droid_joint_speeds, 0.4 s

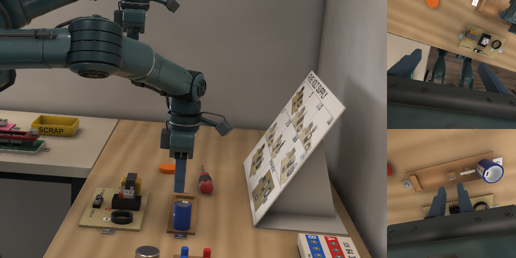R joints 99 17 -115 79 -77 70 -117, 515 -73 888, 0 0 -100, -9 -100 0, 22. L joints 113 33 -89 104 -68 98 -107, 403 105 1105, 0 0 -100, 0 -100 0, 110. Torso joints 381. Base. Camera 425 -1329 1346, 8 96 -26, 99 -7 7

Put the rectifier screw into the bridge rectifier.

[-0.07, -0.04, -0.01, -0.13, -0.01, -0.02, -0.08, 0.80, 0.00, 0.00, 0.00, 0.00, 0.00, 0.00, 0.00, 0.00, 0.000, 0.000, 0.000, 0.000]
